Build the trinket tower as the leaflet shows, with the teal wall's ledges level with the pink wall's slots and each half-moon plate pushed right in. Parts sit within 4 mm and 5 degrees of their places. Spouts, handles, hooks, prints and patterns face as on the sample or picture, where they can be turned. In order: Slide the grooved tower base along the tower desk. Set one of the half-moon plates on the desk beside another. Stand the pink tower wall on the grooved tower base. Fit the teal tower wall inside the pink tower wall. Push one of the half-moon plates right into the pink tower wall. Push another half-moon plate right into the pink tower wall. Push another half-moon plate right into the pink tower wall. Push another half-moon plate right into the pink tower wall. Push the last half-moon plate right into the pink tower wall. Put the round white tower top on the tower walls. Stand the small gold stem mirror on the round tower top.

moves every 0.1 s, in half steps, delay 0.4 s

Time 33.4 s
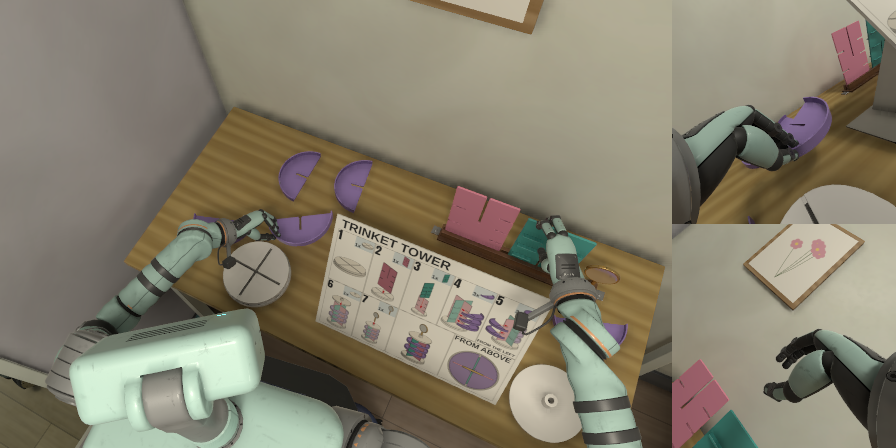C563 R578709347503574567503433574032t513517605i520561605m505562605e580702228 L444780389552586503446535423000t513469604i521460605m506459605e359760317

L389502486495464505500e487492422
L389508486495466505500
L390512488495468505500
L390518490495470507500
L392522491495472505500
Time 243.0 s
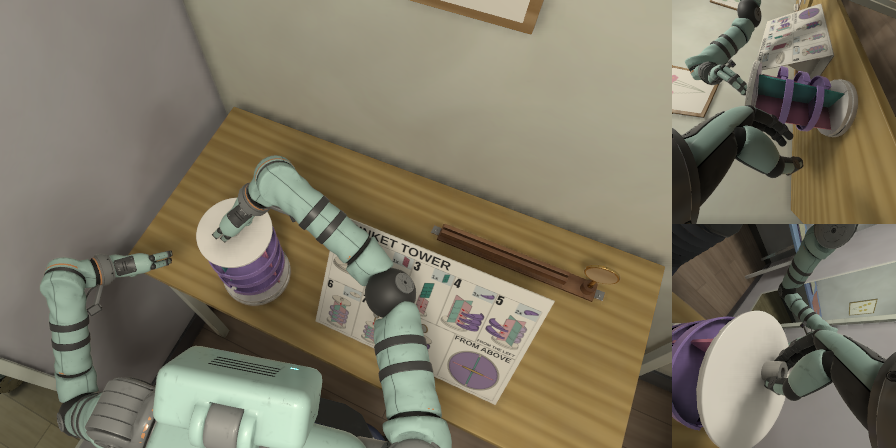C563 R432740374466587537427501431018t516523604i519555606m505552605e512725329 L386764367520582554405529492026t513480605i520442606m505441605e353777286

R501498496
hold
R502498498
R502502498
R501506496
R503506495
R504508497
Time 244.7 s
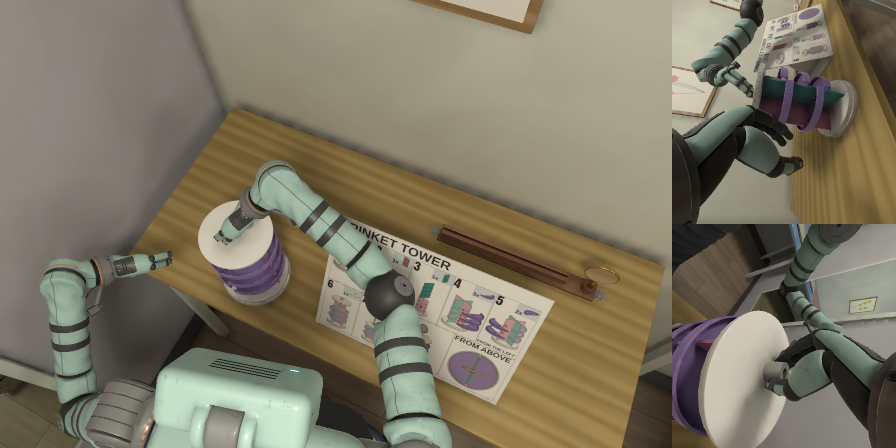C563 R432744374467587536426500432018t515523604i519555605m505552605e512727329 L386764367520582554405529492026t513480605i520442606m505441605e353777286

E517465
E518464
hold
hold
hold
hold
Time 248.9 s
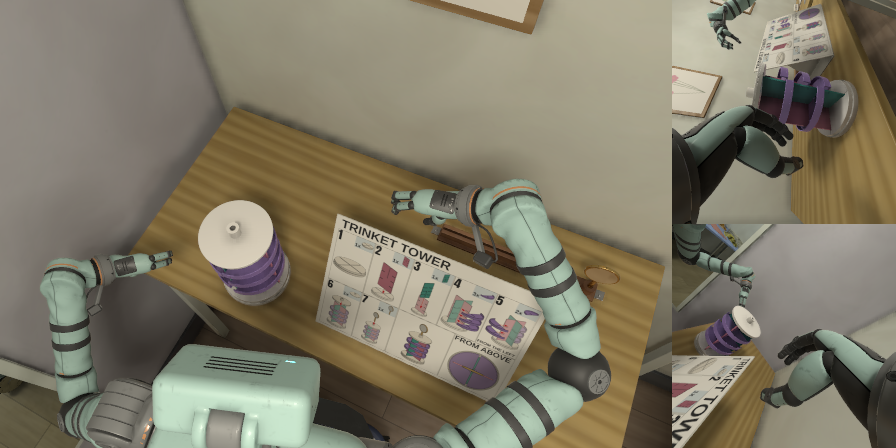C563 R526708360472592527413464534046t513510604i520569605m505569605e585718291 L386764367520582554405529492026t513480605i520442606m505441605e353777286

R599528487490534513500
R597530490490532513500
R597532490489532511500
R595532490489532511500
R594534490489532511500
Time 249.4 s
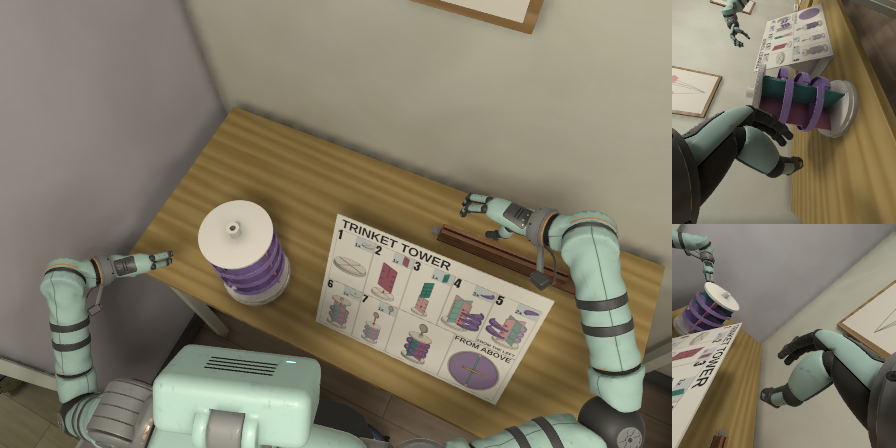C563 R555713358469591529434458562046t513510604i520569605m505569605e593720271 L386764367520582554405529492026t513480605i520442606m505441605e353777286

R590536491489534511500
R590536491489534511500
R588536493487532512500
R586538493487532512500
R584540493487532512500
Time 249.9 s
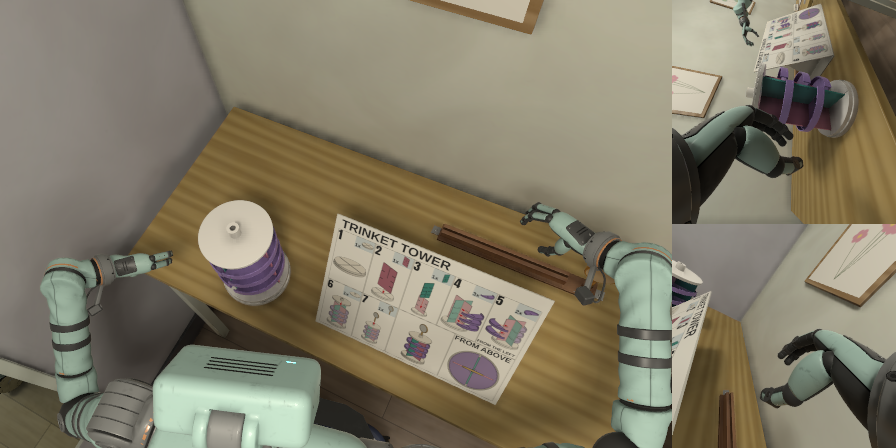C563 R582723355466589529462458582046t513510604i520569605m505569605e595721259 L386764367520582554405529492026t513480605i520442606m505441605e353777286

R582542494487534512500
R580544496487534512500e500502512
R578546496487532512500
R576550496487532512500
R572556499487532512500
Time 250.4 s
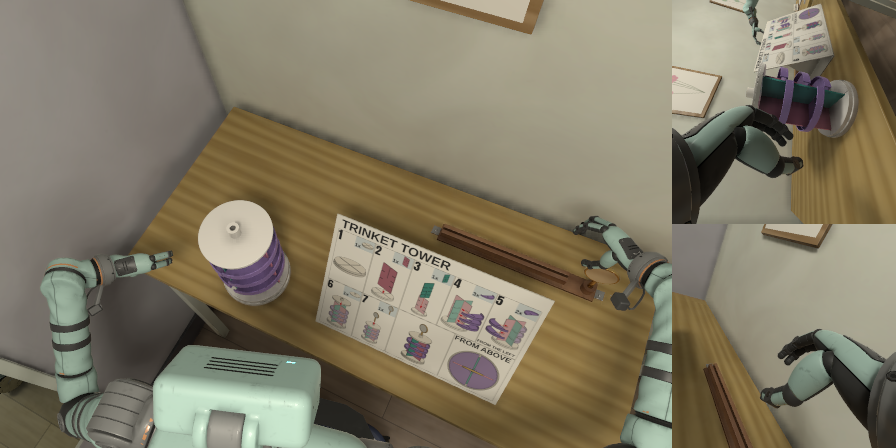C563 R606734353465589530494466594046t513510604i520569605m505569605e595722256 L386764367520582554405529492026t513480605i520442606m505441605e353777286

R567564502487532512500
R559570505487532510500
R543576507489528507500
R523578509491522507500
R503564512495512505500
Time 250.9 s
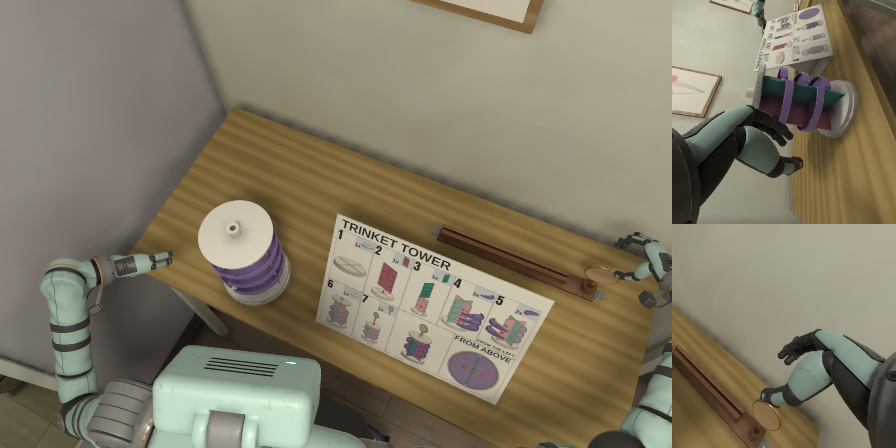C563 R629748352463588531527478594046t513510604i520569605m505569605e595725261 L386764367520582554405529492026t513480605i520442606m505441605e353777286

R491544511496506501500
R489522505
hold
hold
hold
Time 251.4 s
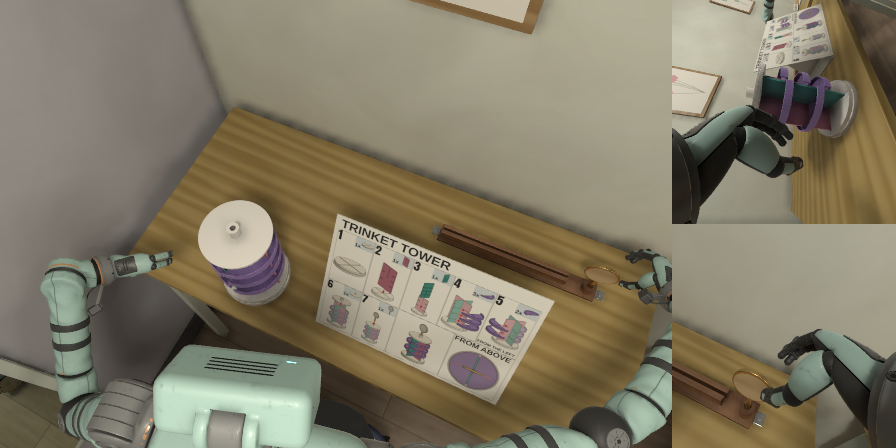C563 R639768354462587531548490587046t513510604i520569605m505569605e592732271 L386764367520582554405529492026t513480605i520442606m505441605e353777286

hold
hold
hold
R496496499
R494496501
hold
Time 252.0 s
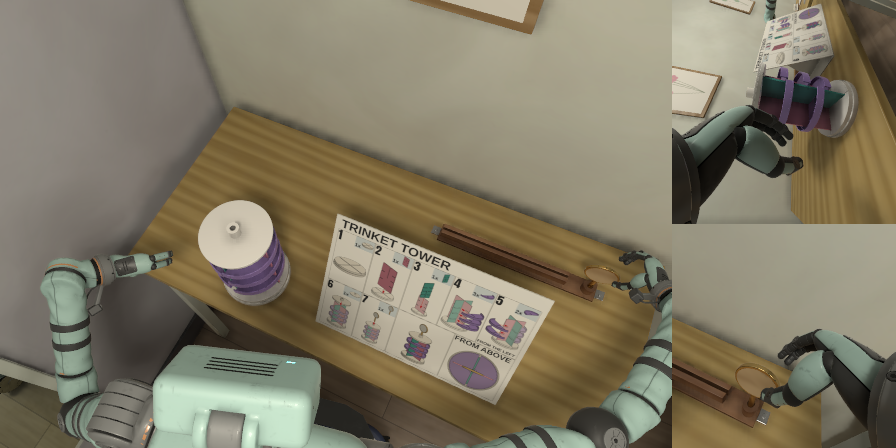C563 R638771355463588531549491587046t513510604i520569605m505569605e592734270 L386764367520582554405529492026t513480605i520442606m505441605e353777286

hold
hold
R492508501502500500500t500505500i500496500m500496500
R486522504i500495500m500495500
R484528504t500505500
R482526504t500504500i500495500m500495500
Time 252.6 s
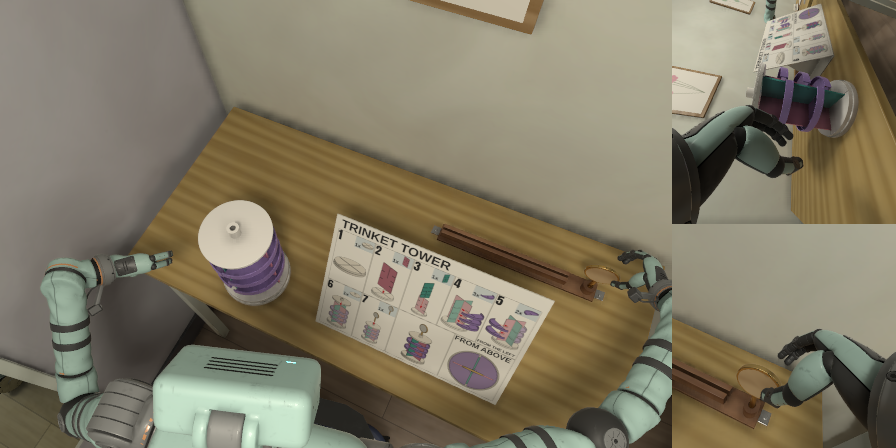C563 R637771356463588531549491587046t513510604i520569605m505569605e592734270 L386764367520582554405529492026t513480605i520442606m505441605e353777286

R482526504t500504500i500495500m500495500
R484522504502500498500i500495500
R490512501t500504500i500495500m500495500
Ri500495500m500496500
Rt500504500i500495500m500496500
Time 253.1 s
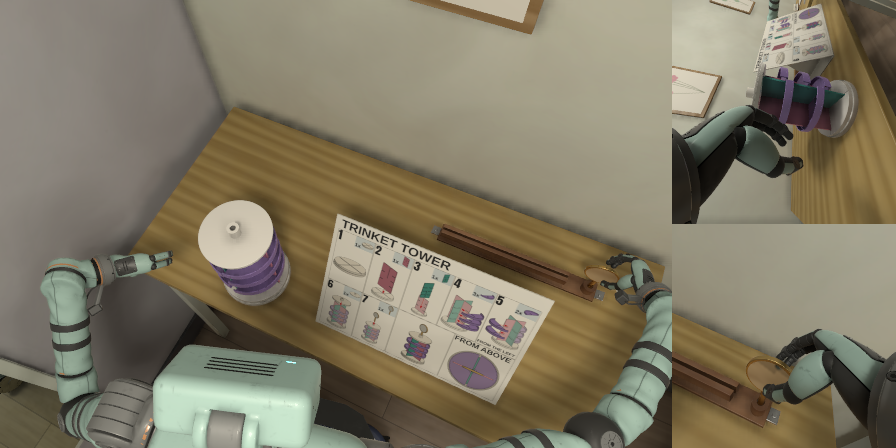C563 R634778357463587531549490586034t513516604i520563605m505563605e591737269 L386764367520582554405529492026t513480605i520442606m505441605e353777286

Rt500504500i500494500m500495500
Rt499504500i500494500
Rt499504500i500494500m500495500
Rt500504500i500494500m500495500
Rt500504500i500494500m500495500
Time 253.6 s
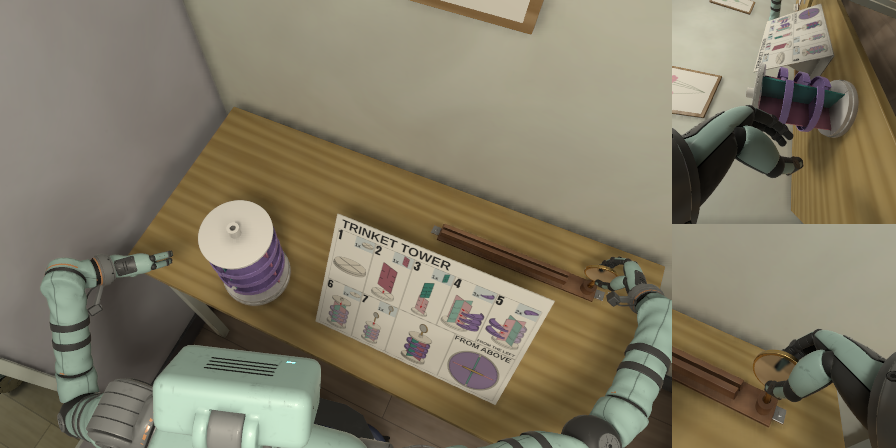C563 R632781358464588532549489586024t513520604i520556606m505557605e591739268 L386764367520582554405529492026t513480605i520442606m505441605e353777286

R498496498t500504500i500494500m500495500
Rt500504500i500494499m500495500
Rt500505500m500495500
Rt500499500i500498499m500495500
Rt501507498i499496499m500498499
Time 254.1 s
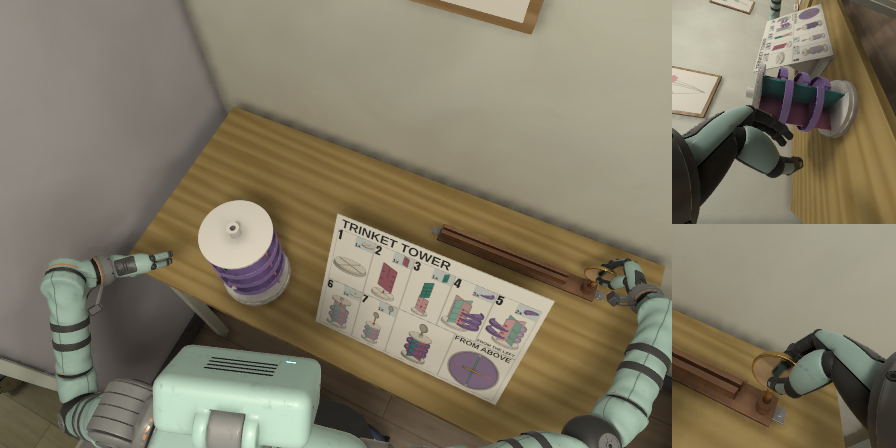C563 R632781358464587532549489586009t513526604i520546606m505549605e591739268 L386764367520582554405529492026t513480605i520442606m505441605e353777286

Rt502519492i497490496m500494495
Rt503530486i496486493m499490492
Rt504530485i495484492m499488492
Rt504529486m499487493
Ri496483492
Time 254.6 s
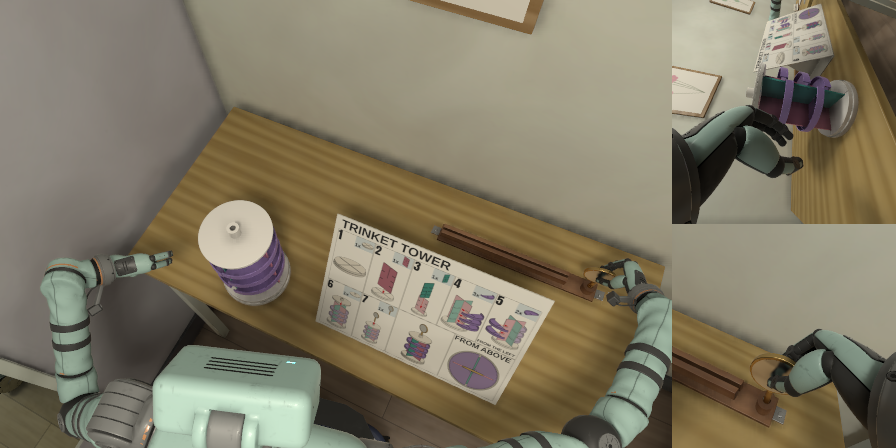C563 R632781358464588532549489586005t513526605i520543606m505544606e591739268 L386764367520582554405529492026t513480605i520442606m505441605e353777286

Rt506528487
hold
Rt507528486
hold
Rm497487492
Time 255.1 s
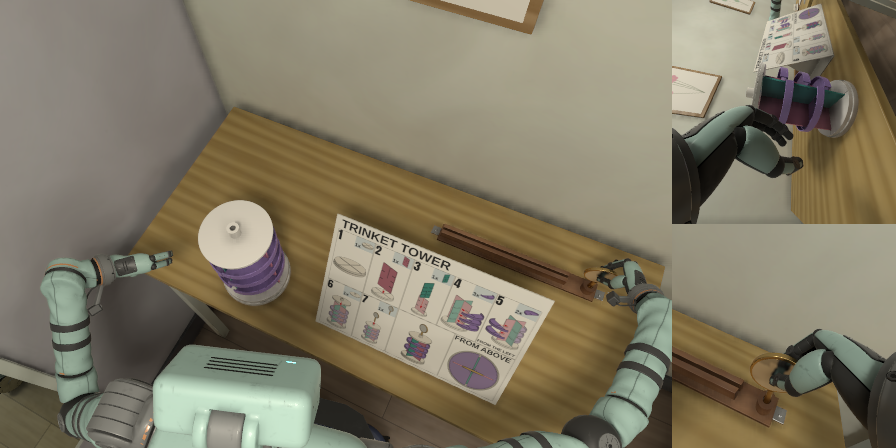C563 R632781358464587532549489586001t512530604i521543606m506545605e591739268 L386764367520582554405529492026t513480605i520442606m505441605e353777286

Rt505528486
hold
hold
hold
hold
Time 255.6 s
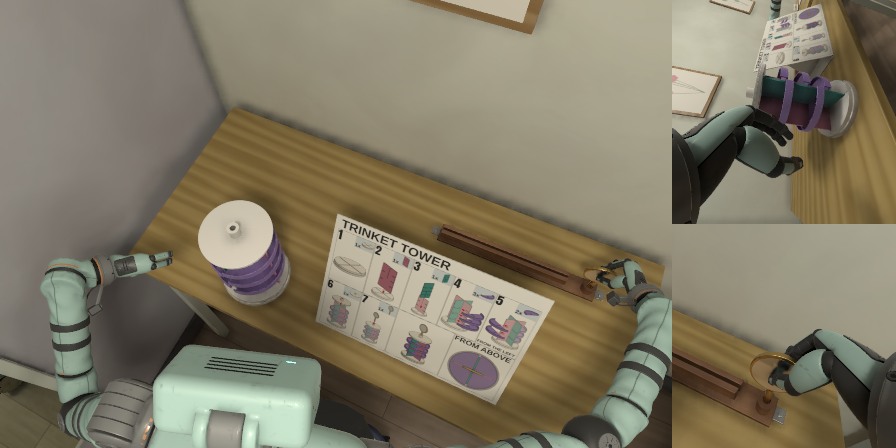C563 R632781358464588532549489586001t514530604i521543606m506545605e591739268 L386764367520582554405529492026t513480605i520442606m505441605e353777286

R498476498
R498456498
R498446496e509468493
R494442499
R478434501
R460428505
R438426508
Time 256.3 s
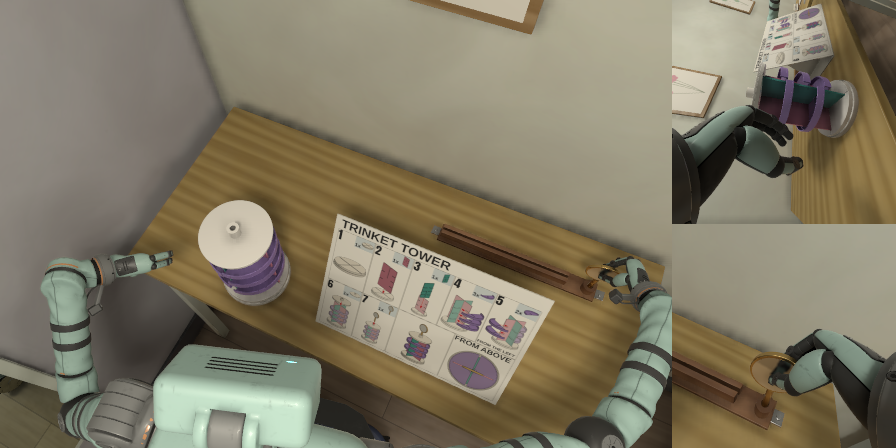C563 R632777358464588532549489586001t514530604i521543606m506545605e592737267 L386764367520582554405529492026t513480605i520442606m505441605e353777286

R423430510
R413434511
R409440513500498502500
R407442514
R407444514
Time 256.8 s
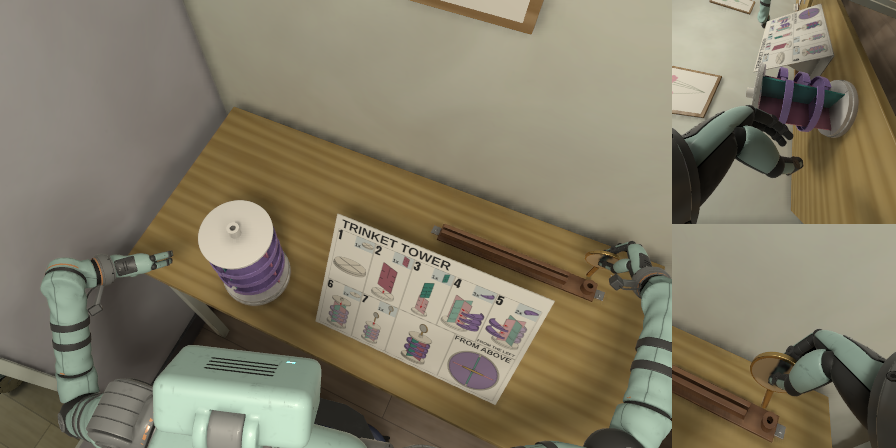C563 R624759359464588532549489586001t514530604i521543606m506545605e595726260 L386764367520582554405529492026t513480605i520442606m505441605e353777286

R405446514
R405448512
R405448512
R405448512498500502500
R405448512
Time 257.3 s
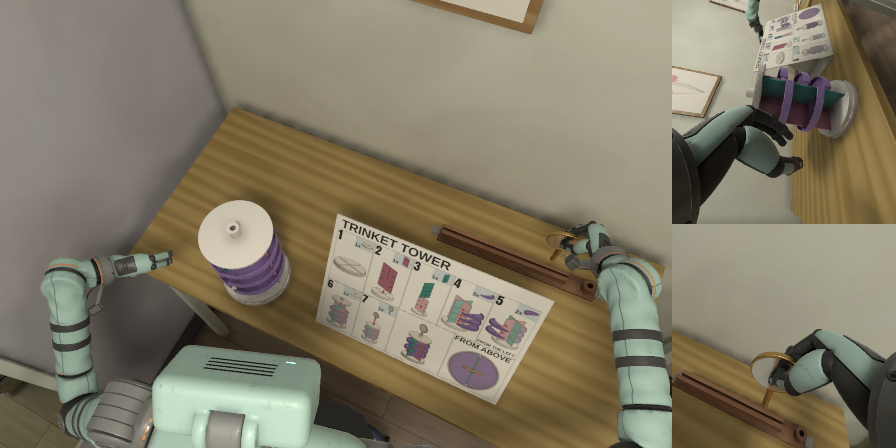C563 R600744363464588532549489587001t514530604i521543606m506545605e595714256 L386764367520582554405529492026t513480605i520442606m505441605e353777286

R405448512
R405448510
R406448508
R406448508
R404450506500498502500
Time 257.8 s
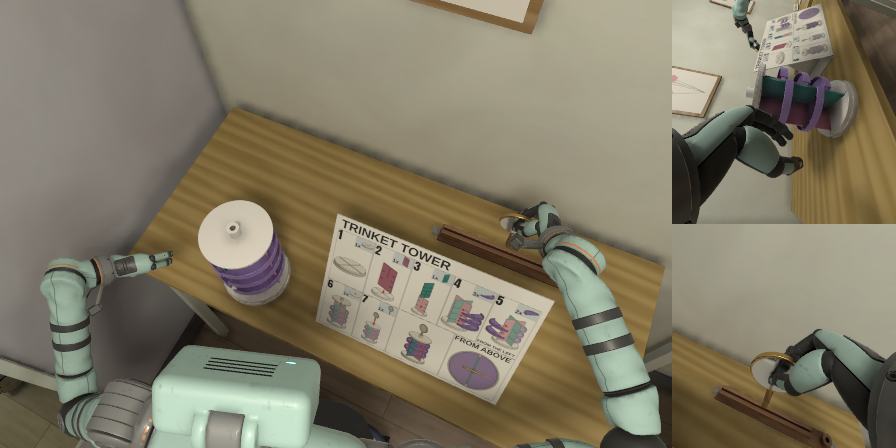C563 R574731367463588531549490586001t514530604i521543606m506545605e594710262 L386764367520582554405529492026t513480605i520442606m505441605e353777286

R404452504
R402454504
R402456504
R400460503
R399466501
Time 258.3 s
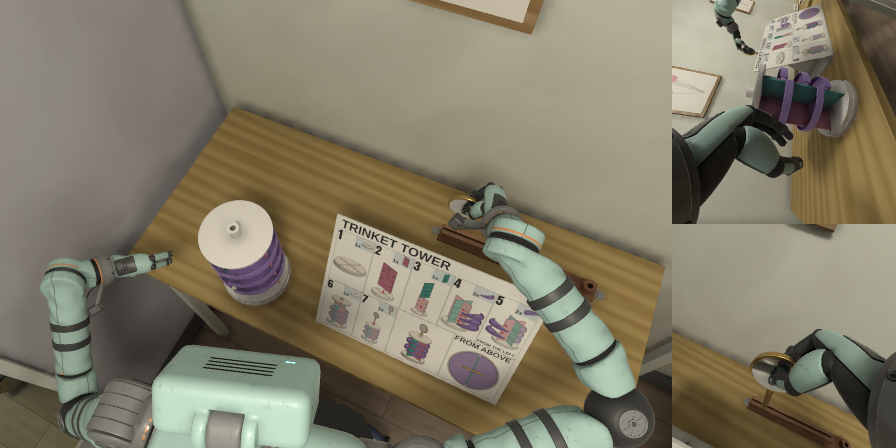C563 R548717370463588531549490587001t514530604i521543606m506545605e591708277 L386764367520582554405529492026t513480605i520442606m505441605e353777286

R397470499
R397472499502500500500
R397476499
R397480499
R397482499
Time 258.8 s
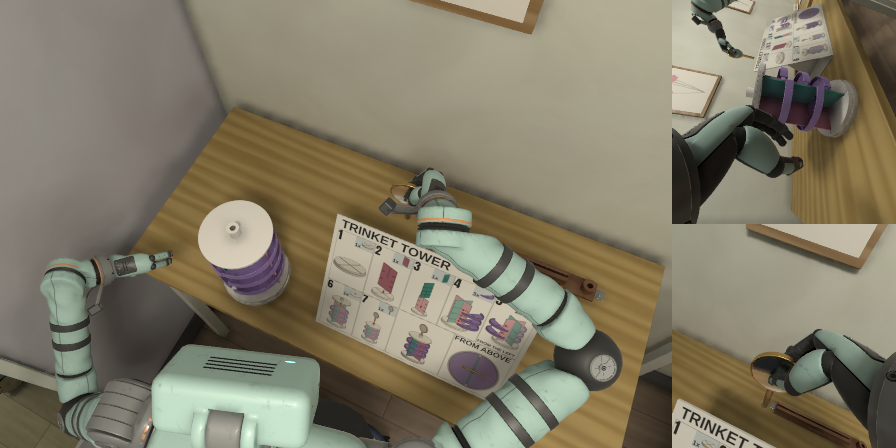C563 R523707372463588531549491587001t514530604i521543606m506545605e580699296 L386764367520582554405529492026t513480605i520442606m505441605e353777286

R397486499
R397488499502502500500
R397490499e408476538
R395494497
R395498497
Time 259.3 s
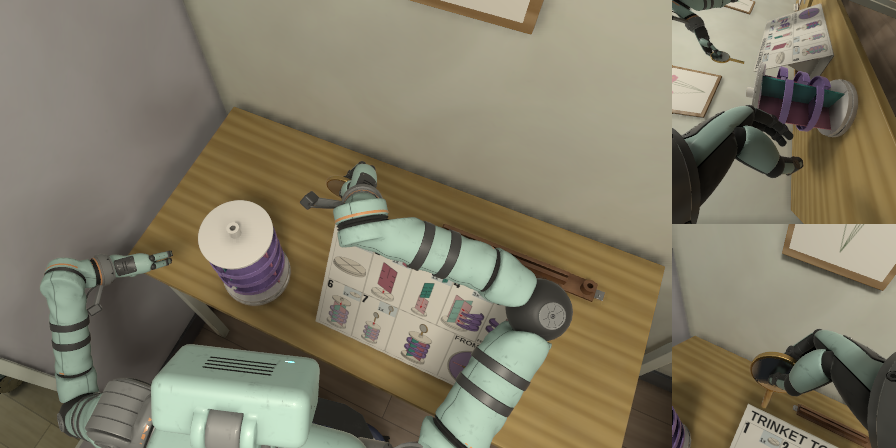C563 R491701372463588531549490587001t514530604i521543606m506545605e562688311 L386764367520582554405529492026t513480605i520442606m505441605e353777286

R397502497502502502500
R399508499
R401514498
R409526497502500500500
R425536497e423526510
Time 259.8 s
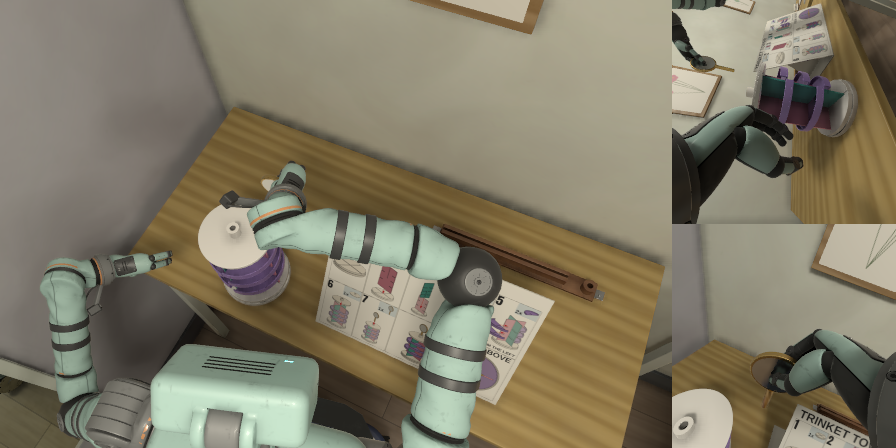C563 R464700373464588532550489586001t514530604i521543606m506545605e536681320 L386764367520582554405529492026t513480605i520442606m505441605e353777286

R453538498
R480534499500500502500
R496518499
R501504496
R501498496
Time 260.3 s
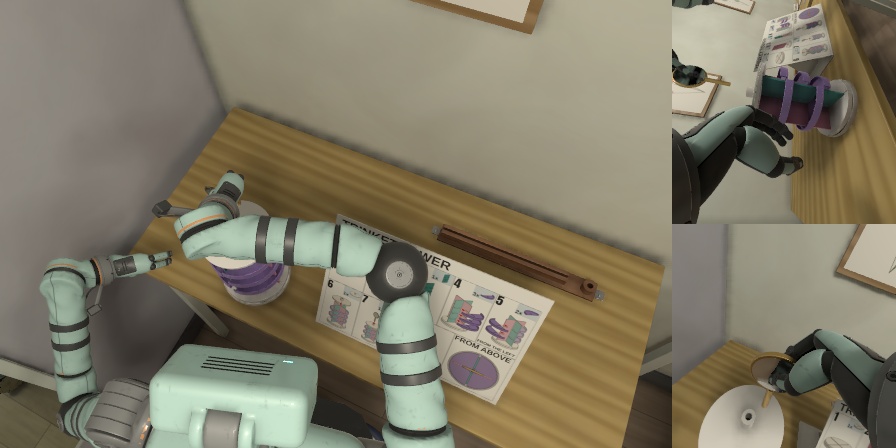C563 R435707373465588533551488585001t514530604i521543606m506545605e511682322 L386764367520582554405529492026t513480605i520442606m505441605e353777286

hold
hold
hold
hold
hold
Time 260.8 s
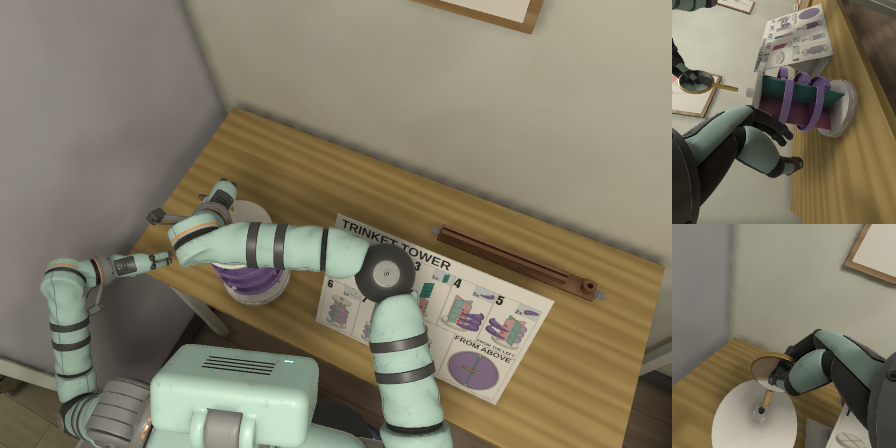C563 R432712373465587533551489585001t514530604i521543606m506545605e509684323 L386764367520582554405529492026t513480605i520442606m505441605e353777286

R505496495
R507496495500502500500
hold
hold
R502506500498504502500
R502514502497510504500
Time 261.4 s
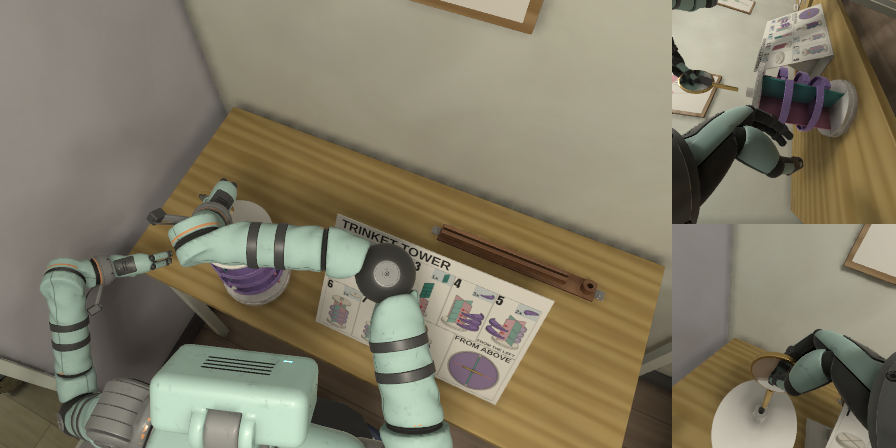C563 R433712373465587533551489585001t514530604i521543606m506545605e509684323 L386764367520582554405529492026t513480605i520442606m505441605e353777286

R504518501497512504500
R504518499499508504500
R502510498498504502500
hold
hold
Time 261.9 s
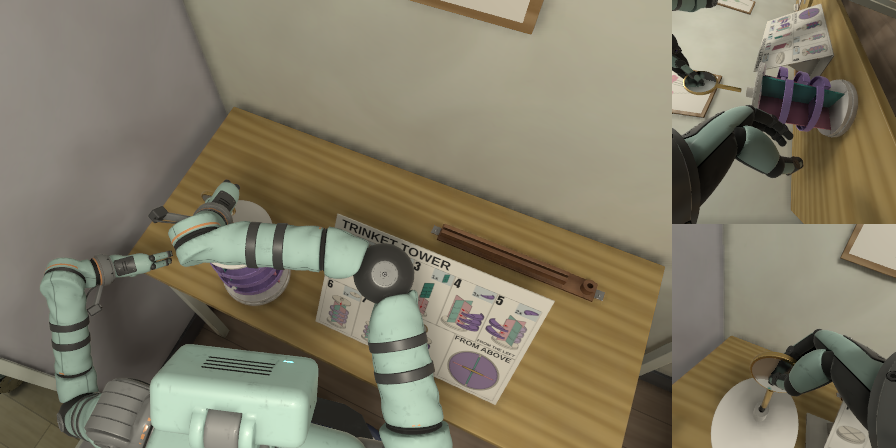C563 R433714374465587533556491582001t514530604i521543606m506545605e508685323 L386764367520582554405529492026t513480605i520442606m505441605e353777286

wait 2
R502498498
R501500496
R501500496500502500500
R502500498
R502502498
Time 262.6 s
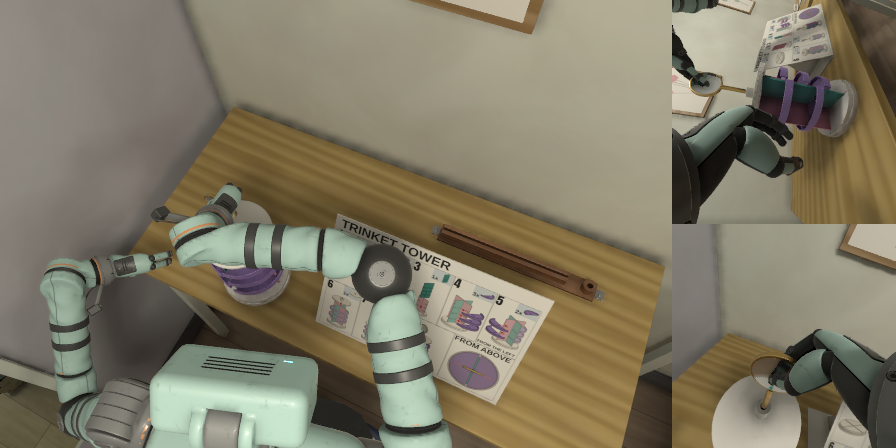C563 R433717374465587533558493581001t514530604i521543606m506545605e508686323 L386764367520582554405529492026t513480605i520442606m505441605e353777286

R501504496
R501506496
R502508498
R502512498
R502514498
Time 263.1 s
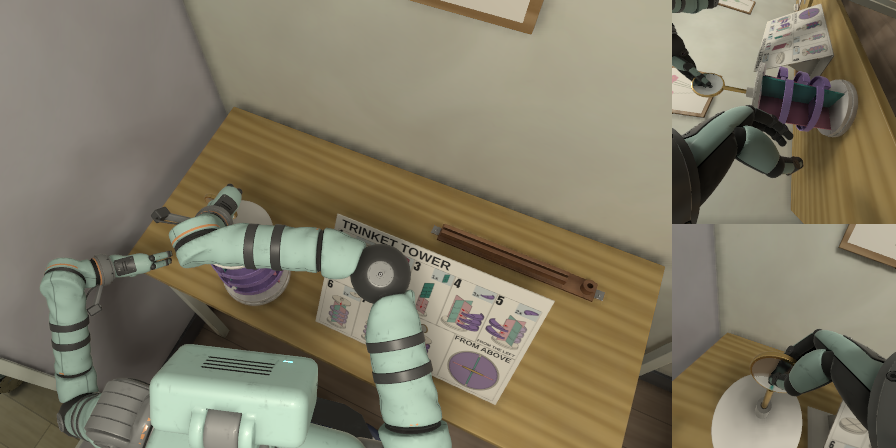C563 R433718374465587534559493580001t514530604i521543606m506545605e507686324 L386764367520582554405529492026t513480605i520442606m505441605e353777286

R502514498
R502516500
R500520500
R500522500
R500520500
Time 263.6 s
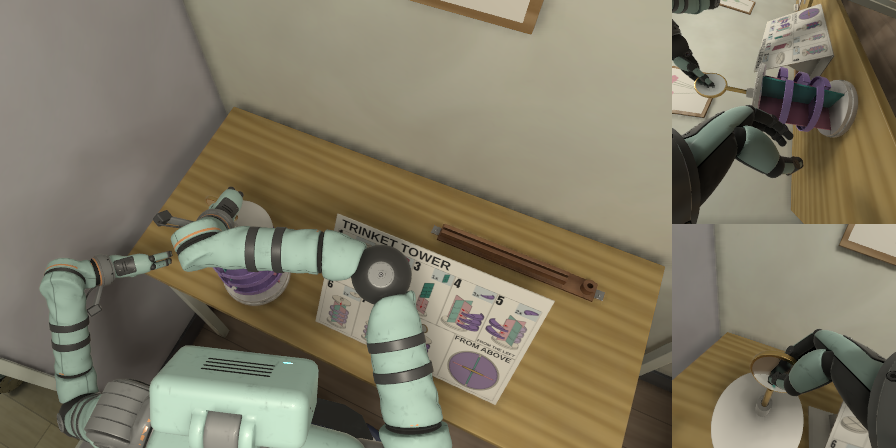C563 R433720374465587534559492580001t515530604i521543606m506544604e507687324 L386764367520582554405529492026t513480605i520442606m505441605e353777286

R500520498
R502520498
R502518498
hold
hold
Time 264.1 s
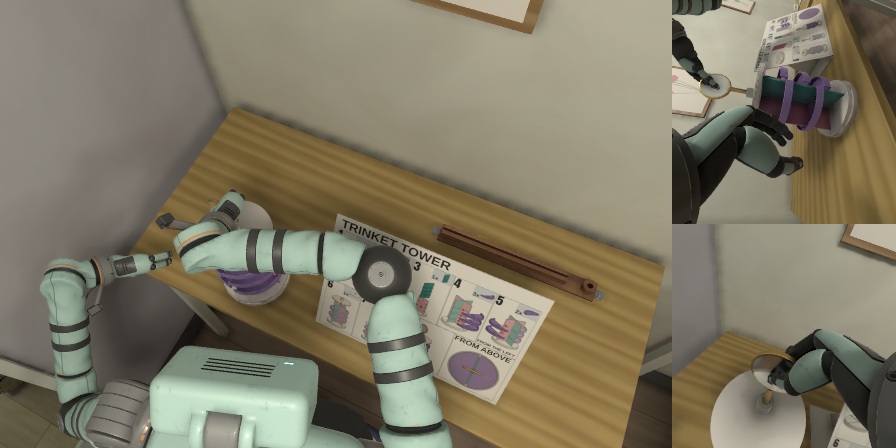C563 R433723374465587534559493580001t515530604i521543606m506544604e508688325 L386764367520582554405529492026t513480605i520442606m505441605e353777286

R500510500
hold
R500506500498496500500
R500502500498488498500
R502498502500484498500
hold
R502498498500496500500
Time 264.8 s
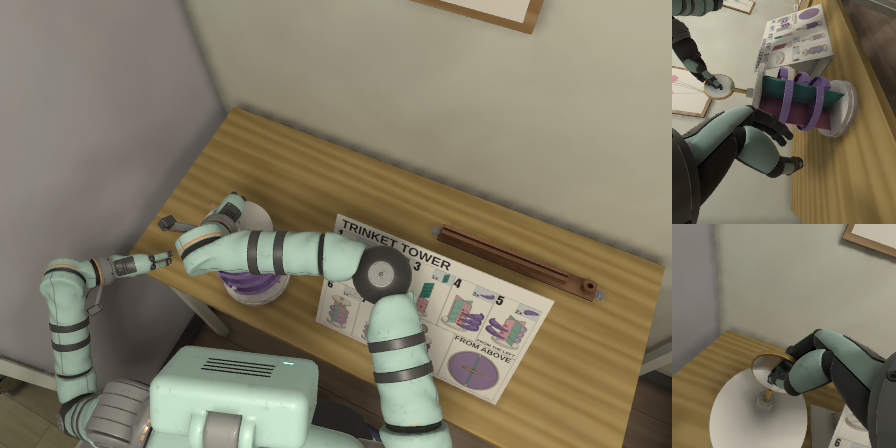C563 R433724374465587534559492580001t515530604i521543606m506544604e508689325 L386764367520582554405529492026t513480605i520442606m505441605e353777286

hold
hold
R502498498500492500500
R502498498502486500500
R502498498502490500500
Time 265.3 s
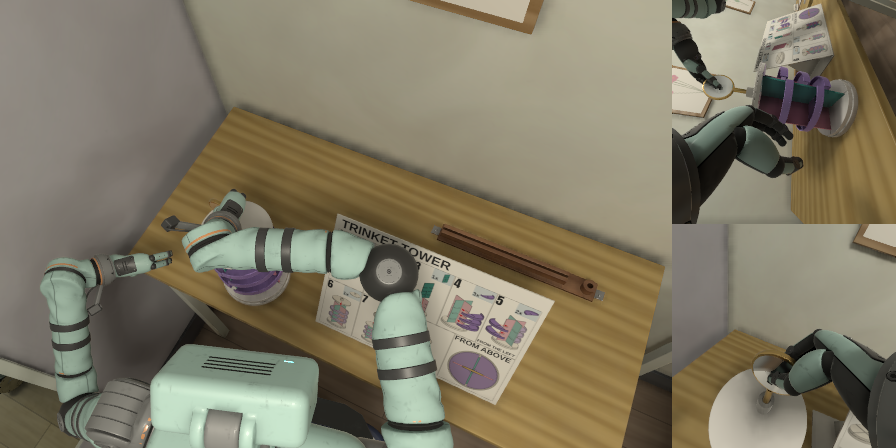C563 R433724374463587531552493585001t515529604i521544606m506543604e510691326 L386764367520582554405529492026t513480605i520442606m505441605e353777286

hold
hold
R501500496
hold
R502498498500498500500
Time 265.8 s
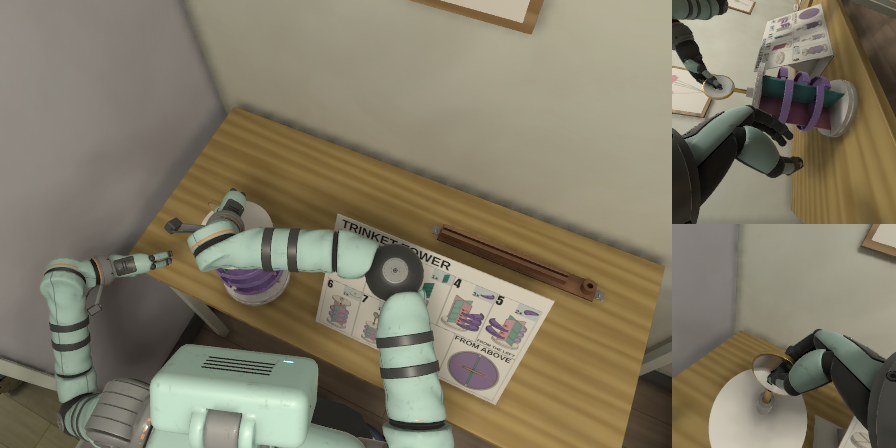C563 R433724374461587529547492588001t515529604i521544606m506543604e513692326 L386764367520582554405529492026t513480605i520442606m505441605e353777286

R504498498500494500500
R504500498500494502500
hold
hold
hold
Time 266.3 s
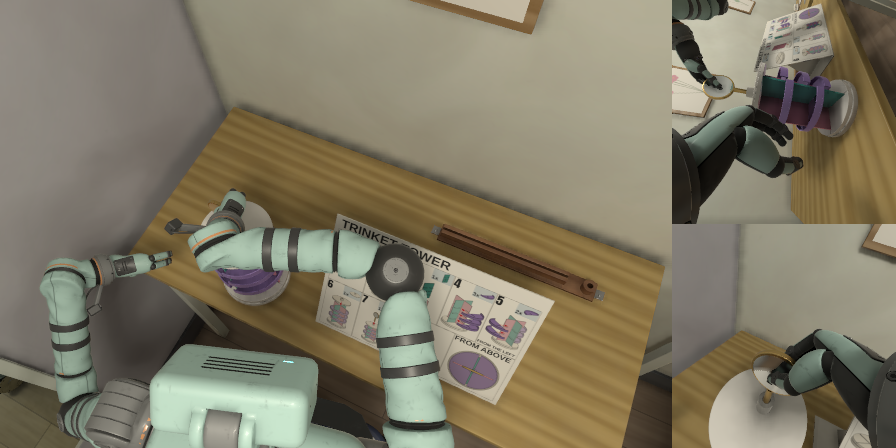C563 R433724374461587529546492589001t515529604i521544606m506543604e513692326 L386764367520582554405529492026t513480605i520442606m505441605e353777286

Rt501515495i497491497m499494497
Rt501500500i500499500m500499500
Rt500499500i500501500m500501500
Rt500499500i500502500m500502500
Rt500499500i500502500m500502500
Rt500498500i500505501m500503500
Rt498493499i500515499m500509500
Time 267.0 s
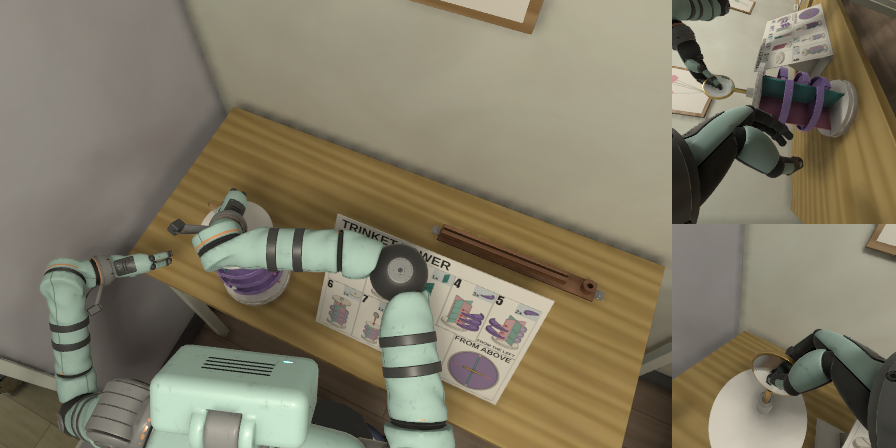C563 R433724374459587528543492590003t516528604i521544606m506543604e514693327 L386764367520582554405529492026t513480605i520442606m505441605e353777286

Rt497487499i500520498m500514501
Rt497491500i499516497
Rt498497500i499507499m500508501
Ri499500500
Ri500498501
hold
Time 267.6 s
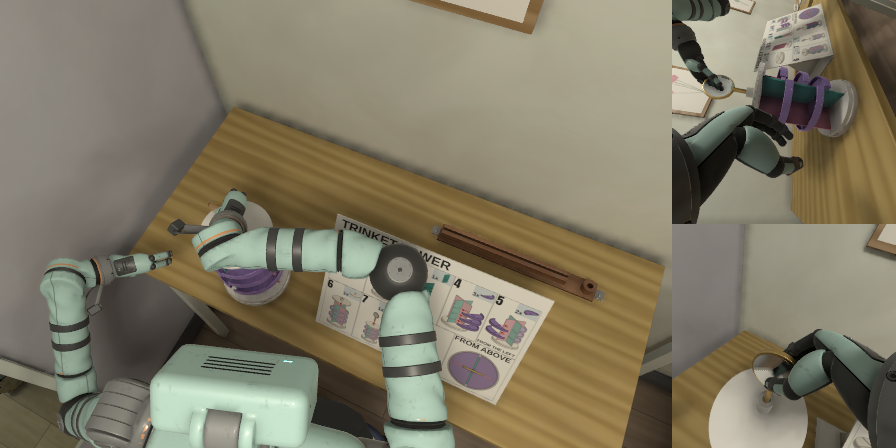C563 R433725374459587527543492590020t515521604i521555606m506553604e514693327 L386764367520582554405529492026t513480605i520442606m505441605e353777286

hold
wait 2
R505488493
R513472490
R518460486
R520458483
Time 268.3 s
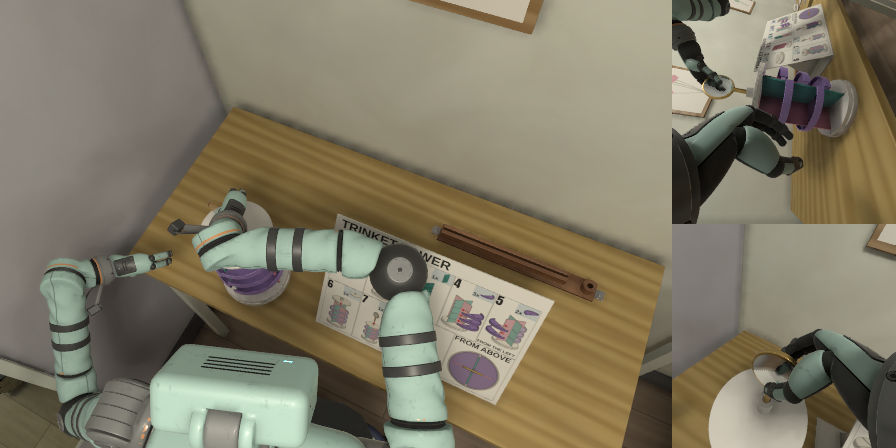C563 R433724374459587528543492590030t513517604i520561606m506560605e514693327 L386764367520582554405529492026t513480605i520442606m505441605e353777286

R522456485
R522454483
R530452482
R541448477
R555452475
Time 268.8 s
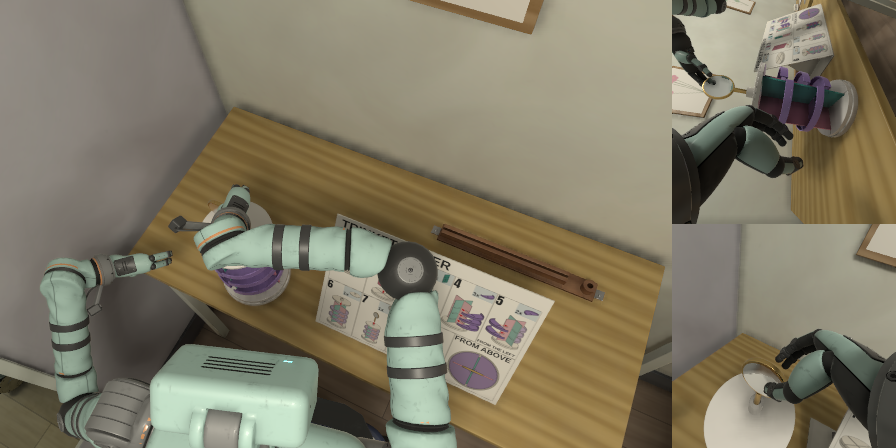C563 R437716372459587528543492590030t513517604i520561606m506561605e517689325 L386764367520582554405529492026t513480605i520442606m505441605e353777286

R569468475500498498500
R580492478
R586510481e577518488
R589524483e581528486
R589532483e586536481
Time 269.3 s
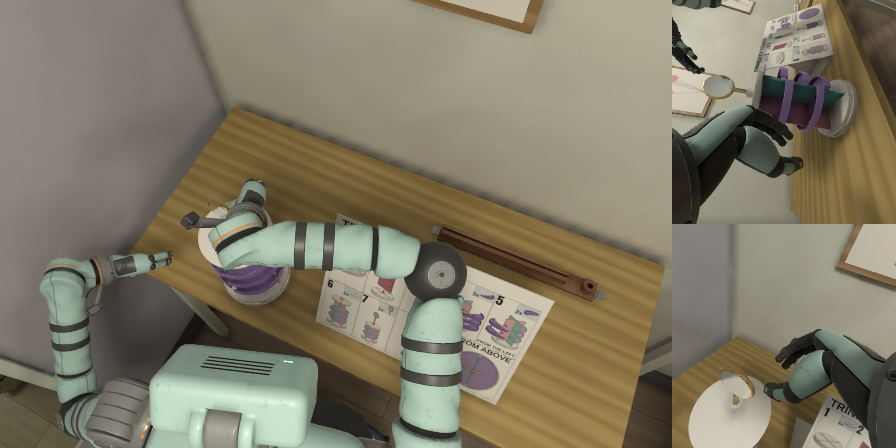C563 R448704367459587528543492590030t513517604i520561606m506561605e527681322 L386764367520582554405529492026t513480605i520442606m505441605e353777286

R578530482
R559524487500502500500
R537514491
R516504496
R504500498
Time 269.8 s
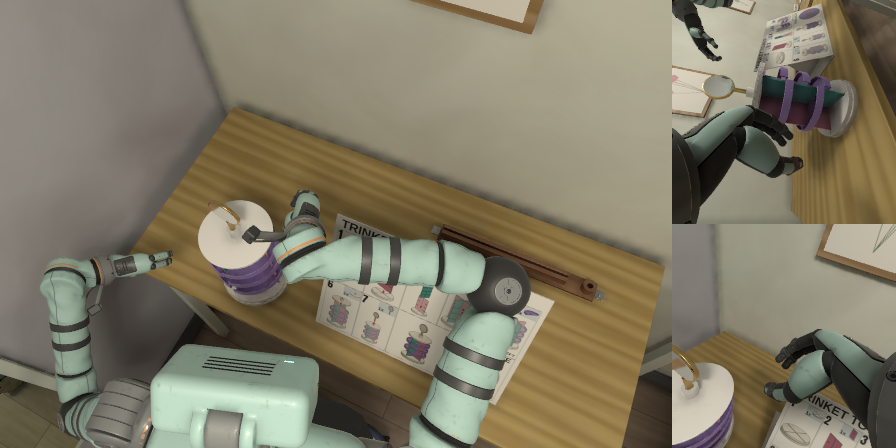C563 R469709363459587528542491590030t513517604i520561606m506561605e549685317 L386764367520582554405529492026t513480605i520442606m505441605e353777286

hold
hold
hold
hold
hold
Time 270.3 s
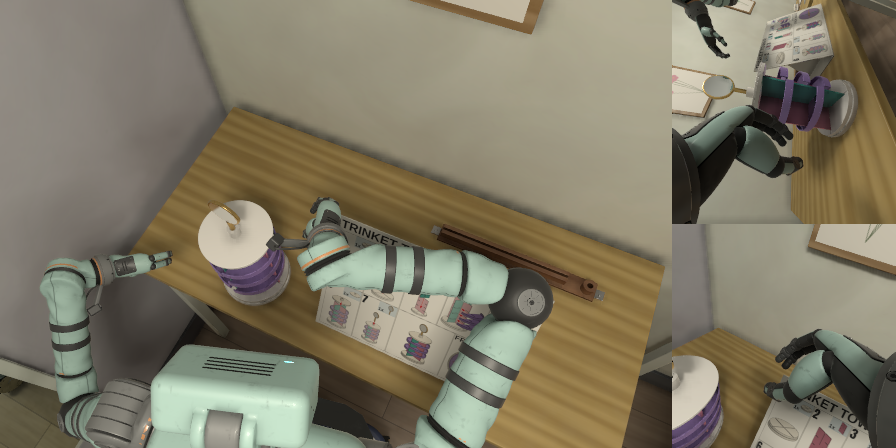C563 R478712361459587528543491590030t513517604i520561606m506561605e558689314 L386764367520582554405529492026t513480605i520442606m505441605e353777286

hold
hold
hold
hold
hold
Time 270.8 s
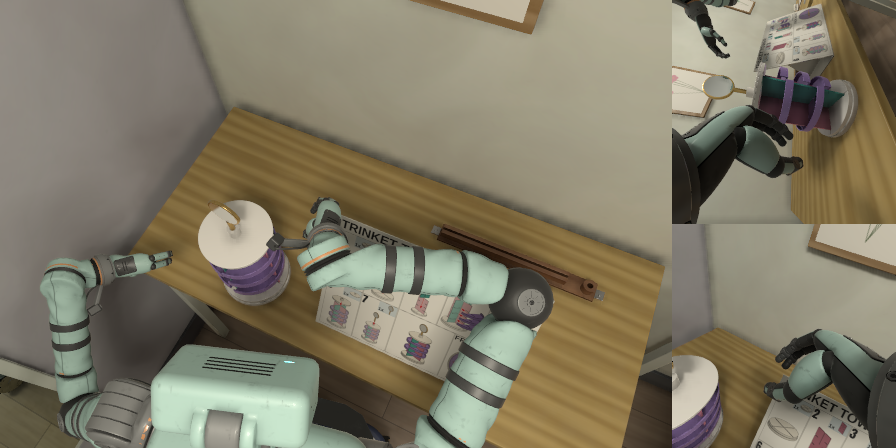C563 R478712361459587528543491590030t513517604i520561606m506561605e558689314 L386764367520582554405529492026t513480605i520442606m505441605e353777286

hold
hold
hold
hold
hold
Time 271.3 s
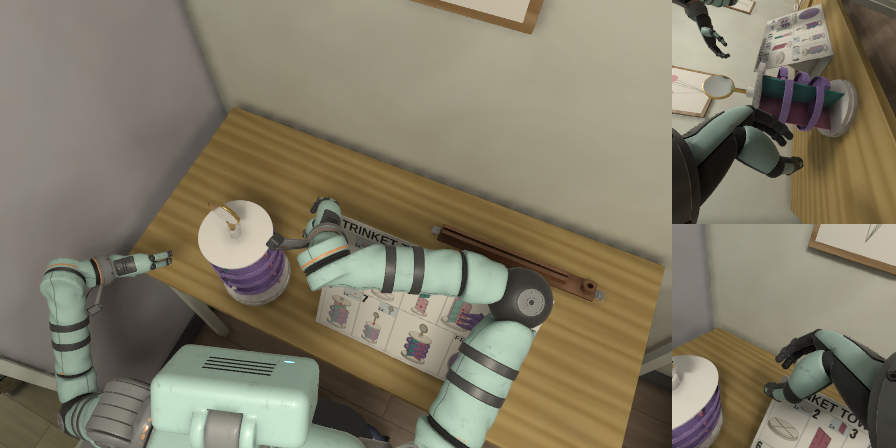C563 R478712361459587528543491590030t513517604i520561606m506561605e558689314 L386764367520582554405529492026t513480605i520442606m505441605e353777286

done
